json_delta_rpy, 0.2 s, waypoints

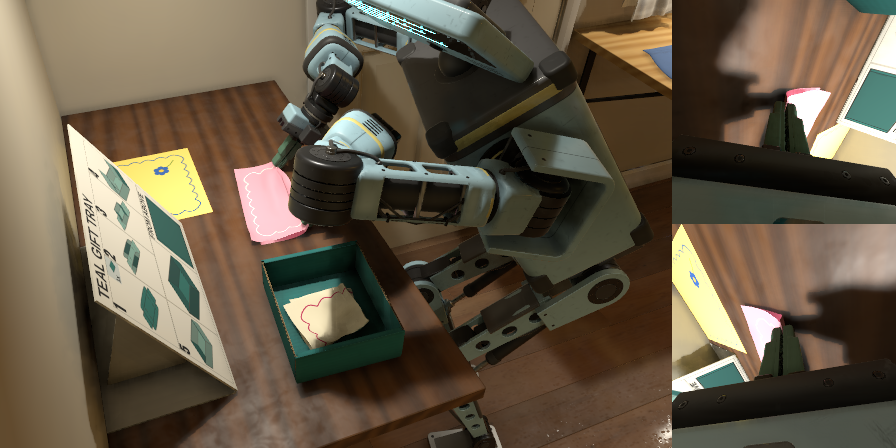R 477 -150 27, 61 16 -78, -75 -19 -63, 2. L 425 54 29, 62 16 -77, 75 19 64, 2. Base. Camera 473 998 823, -8 -76 -65, -100 9 2

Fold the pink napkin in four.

{"right": {"position": {"x": -5.5, "y": -1.2, "z": -0.7}, "rotation": {"roll": -0.5, "pitch": 2.4, "yaw": 0.0}, "grip": 0.00}, "left": {"position": {"x": -6.4, "y": -1.3, "z": -1.6}, "rotation": {"roll": -0.6, "pitch": 2.9, "yaw": 0.0}}, "base": {"forward": -0.4, "left": 0.4, "turn_left": 0.0}}
